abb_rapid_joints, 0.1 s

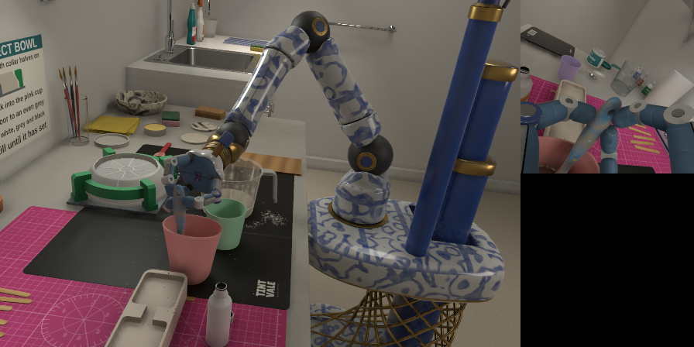R joints 18 32 53 123 119 41 -76, 461 404 180, 26 95 -14, 97 -26 4, 15, tips 0 -20 130, 10 8 130, -11 8 130. Torso joints 378. Base. Camera 294 1059 549, 3 -91 -41, -99 -8 10
MoveAbsJ [18.1,31.5,52.7,123.4,119.3,41.0,-76.5], vmax, fine, tool0;
g_MoveTo 15.2;
Set_thumb [0.0,-20.4,130.1];
Set_index [10.4,7.6,130.1];
Set_middle [-10.6,8.2,130.3];
Set_torso [378.4];
Set_base [0.0,0.0,0.0];

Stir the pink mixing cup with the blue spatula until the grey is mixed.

MoveAbsJ [19.0,28.5,54.9,120.8,110.3,31.6,-62.5], vmax, fine, tool0;
g_MoveTo 0.8;
Set_thumb [0.0,-8.5,124.7];
Set_index [7.4,-4.6,123.8];
Set_middle [-7.5,-4.0,123.2];
Set_base [-0.1,-0.1,0.0];
